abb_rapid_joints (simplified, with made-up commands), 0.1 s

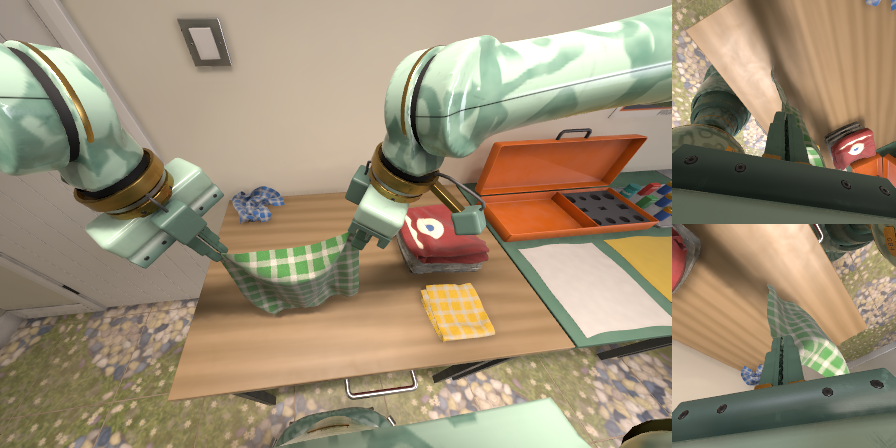R joints 126 38 -100 131 127 -82 -123, 361 -78 1075, 13 21 -97, -86 52 0, 2. L joints 114 48 -86 133 134 -101 -14, 365 136 1081, 12 -17 -98, 74 -64 20, 2. Torso joints 312. Base. Head -8 48. Camera 154 -11 1346, 66 -9 -74, -14 -99 0
T_ROB_R: MoveAbsJ [125.7,37.5,-100.0,131.4,126.6,-81.9,-123.0], v10, fine, tool0;
T_ROB_R: g_MoveTo 1.9;
T_ROB_L: MoveAbsJ [113.7,48.0,-86.0,132.9,133.6,-101.4,-13.9], v10, fine, tool0;
T_ROB_L: g_MoveTo 2.0;
Set_torso [311.9];
Set_base [0.0,0.0,0.0];
Set_head [-7.9,47.9];

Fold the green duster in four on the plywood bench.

T_ROB_R: MoveAbsJ [125.9,37.3,-100.1,131.8,127.2,-82.1,-122.4], v30, fine, tool0;
T_ROB_R: g_MoveTo 0.4;
T_ROB_L: MoveAbsJ [115.8,47.7,-88.3,133.2,134.1,-100.4,-4.9], v100, fine, tool0;
T_ROB_L: g_MoveTo 0.0;
